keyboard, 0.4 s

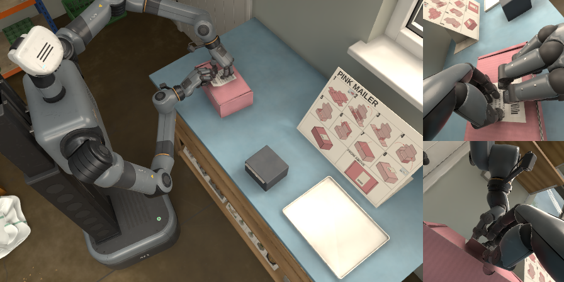R -88 1172 997, 74 53 41, 46 -85 26, 18, tips 17 27 124, 25 62 125, 6 62 125, -13 40 66. L -47 1185 1030, -13 99 8, -82 -16 54, 18, tips 17 -29 123, 25 -63 124, 6 -64 124, -13 -40 67. Base. Camera 1288, -6 86 51, 100 7 0

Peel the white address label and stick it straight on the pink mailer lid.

R> a20 r12 s10 x13 thumb 1 2 0 ring 0 0 1 L> z12 index 0 -1 0 middle 0 -1 0
